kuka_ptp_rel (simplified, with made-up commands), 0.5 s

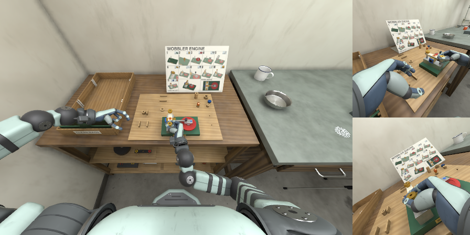R joints 21 14 104 120 -69 38 -106, 469 44 103, 61 77 -16, 78 -62 1, 0, tips 14 30 103, 15 40 102, 5 40 53, -9 34 49. L joints 147 78 22 112 22 -33 -47, 439 246 141, -25 -68 -69, -94 35 0, 44, tips 12 -11 105, 20 -67 105, 5 -68 105, -8 -34 55. Torso joints 750. Base. Head 0 53. Camera 129 3 595, 60 0 -80, 0 -100 0

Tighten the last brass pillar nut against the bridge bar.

R: PTP_REL {A1 -1.55, A2 -2.72, A3 0.74, A4 -0.93, A5 -2.76, A6 -1.79, A7 -3.67}
R: SET_thumb({thumb_x -1.6, thumb_y -3.8, thumb_z 5.0})
R: SET_index({index_x -1.3, index_y 3.7, index_z 5.1})
R: SET_ring({ring_x 0.0, ring_y 0.5, ring_z -1.2})
L: PTP_REL {A1 -0.09, A2 -0.09, A3 0.04, A4 -0.02, A5 -0.09, A6 0.01, A7 0.07}
